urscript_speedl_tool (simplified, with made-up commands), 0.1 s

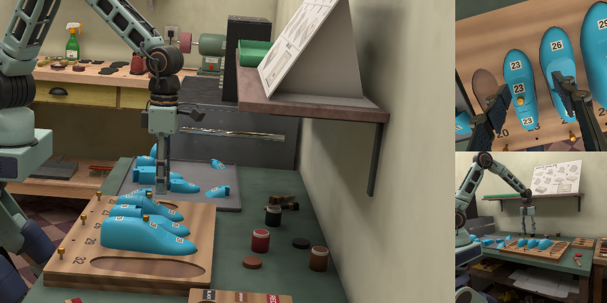R -118 438 1314, 3 100 -1, 1 -1 -100, 65. Base. Camera 573, 2 26 97, 100 -8 0

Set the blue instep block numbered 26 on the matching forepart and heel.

speedl(in_tool([0.112, -0.235, 0.001, -0.02, 0.07, -0.02]), a=5)
rq_move(136)
set_base([0.000, 0.000, 0.00])
